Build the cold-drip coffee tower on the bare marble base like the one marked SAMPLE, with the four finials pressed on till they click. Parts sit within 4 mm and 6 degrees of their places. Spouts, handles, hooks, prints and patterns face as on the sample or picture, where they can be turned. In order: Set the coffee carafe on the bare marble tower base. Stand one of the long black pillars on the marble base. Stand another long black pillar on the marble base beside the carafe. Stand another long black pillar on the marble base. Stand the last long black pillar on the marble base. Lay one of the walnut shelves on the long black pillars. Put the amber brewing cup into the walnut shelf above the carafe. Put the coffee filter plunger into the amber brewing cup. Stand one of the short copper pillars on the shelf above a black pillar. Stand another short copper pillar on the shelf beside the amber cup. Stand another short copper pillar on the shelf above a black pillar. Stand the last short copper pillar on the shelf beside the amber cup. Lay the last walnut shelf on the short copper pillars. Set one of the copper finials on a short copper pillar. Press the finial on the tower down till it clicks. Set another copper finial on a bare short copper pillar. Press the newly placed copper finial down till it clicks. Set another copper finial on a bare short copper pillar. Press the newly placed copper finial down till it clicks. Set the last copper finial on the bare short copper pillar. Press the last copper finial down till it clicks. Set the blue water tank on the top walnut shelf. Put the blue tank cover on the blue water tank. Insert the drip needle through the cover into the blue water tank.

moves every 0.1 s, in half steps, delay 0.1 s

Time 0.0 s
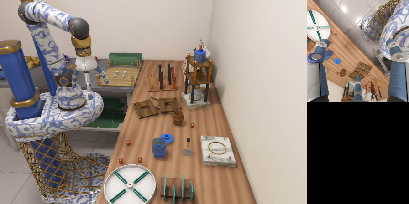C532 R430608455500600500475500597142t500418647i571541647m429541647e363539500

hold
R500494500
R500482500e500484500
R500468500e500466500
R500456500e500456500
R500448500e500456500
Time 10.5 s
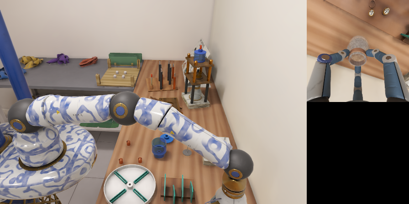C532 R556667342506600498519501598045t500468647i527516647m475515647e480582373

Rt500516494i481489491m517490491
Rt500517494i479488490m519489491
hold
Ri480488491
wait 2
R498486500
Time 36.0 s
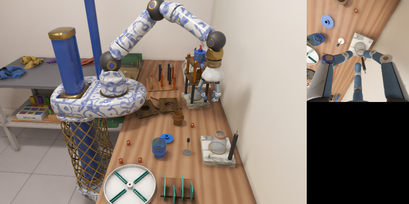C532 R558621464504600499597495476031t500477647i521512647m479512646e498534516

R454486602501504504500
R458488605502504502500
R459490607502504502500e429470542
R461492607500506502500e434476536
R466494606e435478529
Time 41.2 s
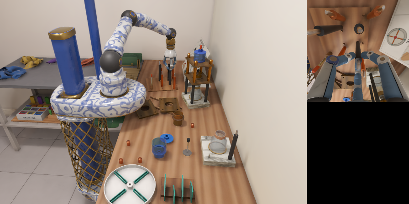C532 R527655616500600500591500459015t500486647i514508647m486508647e462560578

Rt500504498i495497497m506497497
Rt500509494i488493492m513493492
Rt500514491i481489487m519489487
R500500500t500515492
Rm518489488
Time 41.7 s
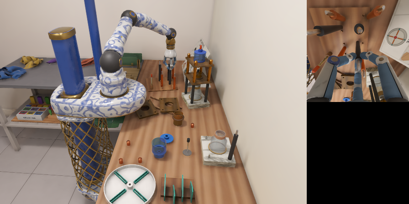C532 R527655616500600500591500459012t500488646i513507646m487508646e462560578

Rt500514493
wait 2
R500486500
R498470498
R496448487e483474489
R494432473
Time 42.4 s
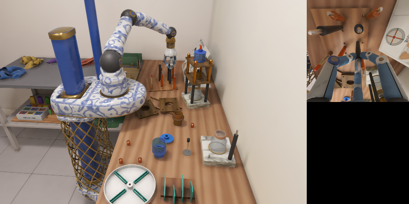C532 R526649615500600500591500459012t500488646i513507646m487507646e461557577

R490430446
R488438419
R487448403i481491488
R487458397498500500500e473438449
R488468391e477444450
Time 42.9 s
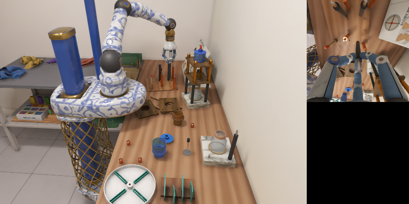C532 R524634597500600501591500459012t500488646i513507646m487507646e454539565

R491474389e486448445
R493478388498498502500e493452442
R495480388e495456443
R499482389e499462443
R501484387498498500500e503466442
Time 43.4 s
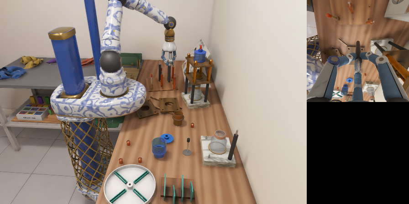C532 R522628565500600501592500460012t500488646i513507646m487507646e452526549

R505488385
R507488386
R509490386496498501500
R511492386
R515494387e518488462
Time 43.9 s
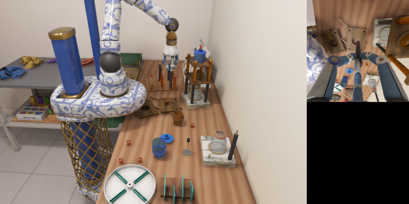C532 R523625538500600501593500462012t500488646i513507646m487507646e455519533

R517494387498498500500i481492489m519490488e523494471
R519496388e528498476
R521498386498498500500e537502481
R525498389e544506489
R527500391496498499500e554510492
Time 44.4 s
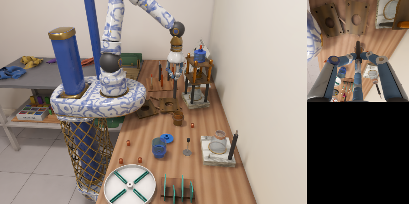C532 R529624506500600501593500464012t500488646i513508646m487508646e463519526

R529502391e562516493
R531502391498498500500e569520488
R535504392e575526483
R536504394498498500500e575528475
R536506394498498500500e576532467
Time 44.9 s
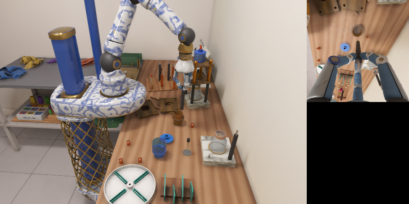C532 R537625480500600501594501465012t500488646i513508646m487508646e482525522

R538508397498498500500e573536461
R540508399e570540454
R540510397498498500500e567544445
R542512397e564548439
R544514399498498498500e559552434
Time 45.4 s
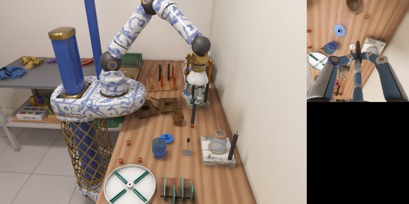C532 R547628452499600501594501467012t500488646i513508646m487508646e502536508

R545518402498498498500
R545522404
R540526409498498498500
R534528420
R523524443
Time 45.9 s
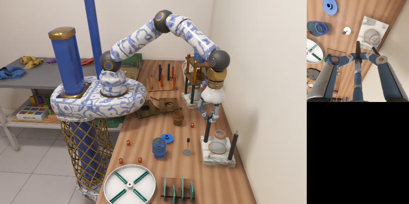C532 R559634424499600501595501468012t500488646i512508646m487508646e513553487

R513516468
R506508487
hold
hold
hold
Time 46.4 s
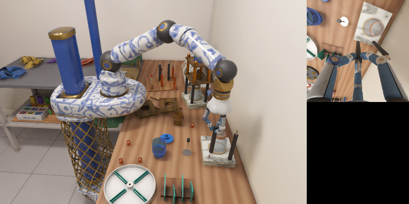C532 R561637420500600500595500468012t500488646i512508646m487508646e514556483

hold
R501508508
R500518514498500500500
R499528518
R499530518498500500500e509506522
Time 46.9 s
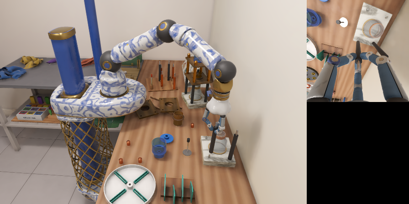C532 R561640422501600499595499468012t500488646i512508646m487508646e515556486

R500530512
R501524504
R500522500
R500522500
R500522500
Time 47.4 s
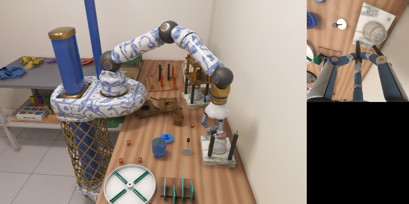C532 R561646424501600499595499468012t500488646i512508646m487508646e516558487

R500524500
R500520500500500500500
hold
hold
Rt500509495i486494492m515492491
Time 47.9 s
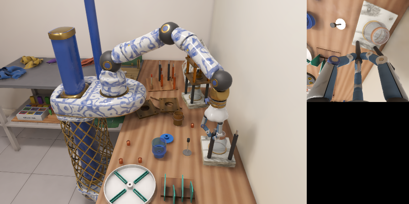C532 R561649424501600498595498468012t500488646i513508646m487508646e517559487

Rt500503499i495498498m505497498
Rt500499500i501500500m499500500
Rt500499500i501500500m499500500
Rt500498500i501501500m499501500
Rt500498500i501501500m499501500
Rt500493500i505503500m496503500
Rt500491500i507504500m493504499
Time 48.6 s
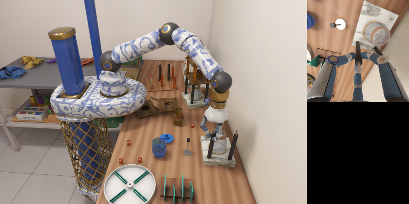C532 R561650424501600499595499468020t500484646i516509646m484509647e517559487

Ri505503500m496503500
hold
hold
hold
R500486500
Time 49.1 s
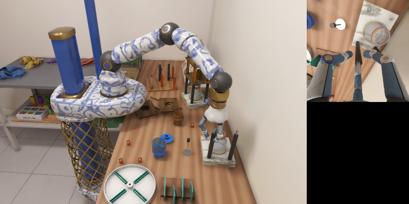C532 R561650424501600499595499468032t500476646i521512646m479512647e517559487

R500470500
R498448500
R497432504
R486436522
R473452544e477452547
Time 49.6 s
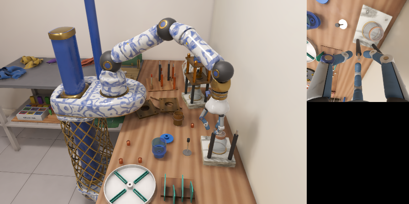C532 R560637425501600498595498468032t500476646i521512646m479512647e513552490

R459470569e470446564
R452480586500502500500e460440575
R449486593e454442574
R451490596
R455494598502502502500
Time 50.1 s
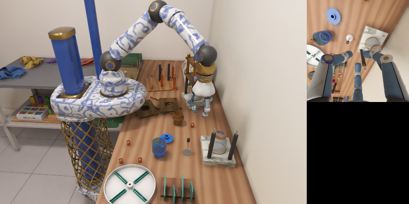C532 R548631448502600498595498468032t500476646i521512646m479512647e502536508

R456494601
R460496603502502500500
R464498604e438468551
R466498604502502502500
R468498604502504502500
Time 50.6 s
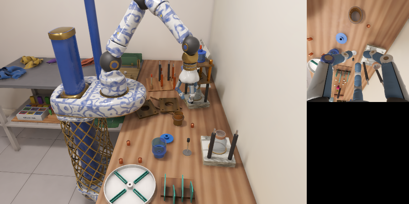C532 R537630475502600498594498466032t500476646i521512646m479512647e484526522

R472500607
R474500607
R477500608502502500500e445488530
R479500608502504500500
R481500608
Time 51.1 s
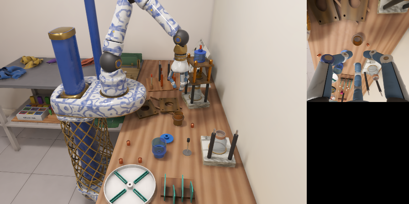C532 R529631507501600498593498463032t500476646i521512646m479512647e468521531

R484502607
R488502607502502500500
R489502610e472508536
R491502612504502501500e477512543
R493502610
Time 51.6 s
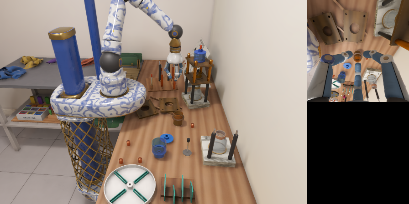C532 R526631533501600498592499462032t500476646i521512646m479512647e459523540

R496504609502502500500
R496504609502502500500
R499504611
R499504611502502500500e490532549
R501504609e492536551
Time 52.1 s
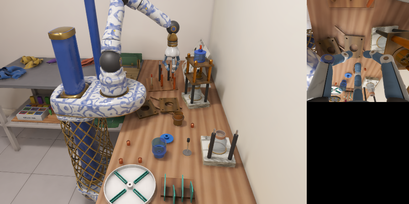C532 R525632562500600498592499460032t500476646i521512646m479512647e455529553

R503504610e497538548
R503506610504502501500e501538545
R504506608e503540545
R506506608e506544543
R505508610502502498500
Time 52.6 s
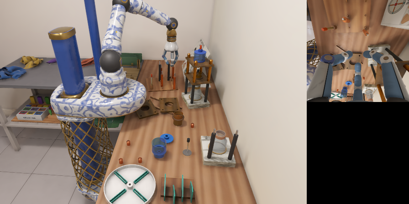C532 R526634592500600499591500458032t500476646i521512646m479512647e455541566

R504508608
R503506610
R502508608
R500510607
R499510599502502500500e530564531
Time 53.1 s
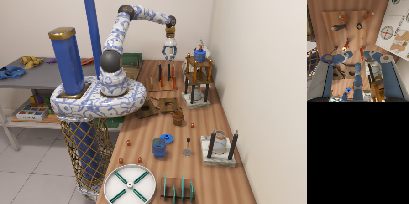C532 R526636624500600499590499457032t500476646i521512646m479512647e461556576

R497510587e531562525
R496508564e526548516
R498504538
R500500516
hold
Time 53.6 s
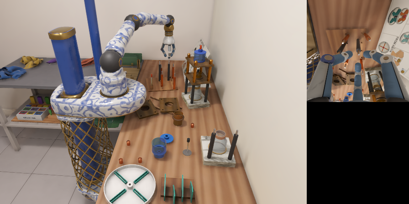C532 R525637636500600499590500456032t500476646i521512646m479512647e467567580

R502498500
hold
hold
hold
R501510492
R502522484
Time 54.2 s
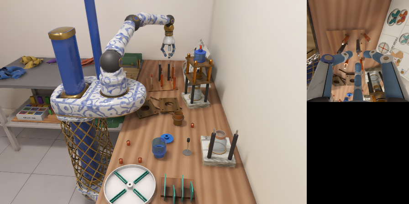C532 R525637636500600500590500456032t500476646i521512646m479512647e466567580

R502536486
R501548492
R501556496
R500552500
R500540500
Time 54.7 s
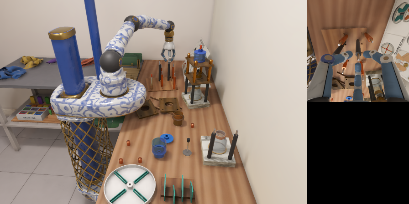C532 R525649634500600500590500456032t500476646i521512646m479512647e466570582

R500528500
hold
hold
R500500500
hold
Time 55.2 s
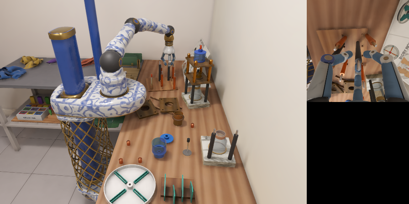C532 R525654634500600500590500456032t500476646i521512646m479512647e466571582

Rt500502500i499499500m502498500
Rt500504500i497498500m504497500
Rm504497500
Rt500504501i497498501m505497500
Rt500504501i496498501m505497500
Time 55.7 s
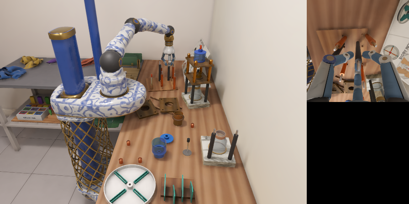C532 R525654634500600500590500456022t500481647i518510647m484509647e466571582

Rt500505500i496498500m505497500
Rt500506500i495497500m505497500
Rt500506500i495497500m505497500
Rt500503499i496497498m504498498
Rt500508495i489493493m511493493
